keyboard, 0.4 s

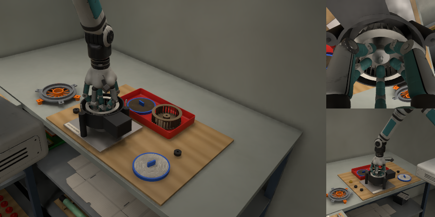R -172 545 858, 0 100 0, -82 0 57, 37, tips 0 -27 146, 24 -8 146, 16 21 146, -16 21 146, -24 -8 146. Base. Camera 652, 4 53 84, 100 -7 0

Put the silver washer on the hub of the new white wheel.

> r28
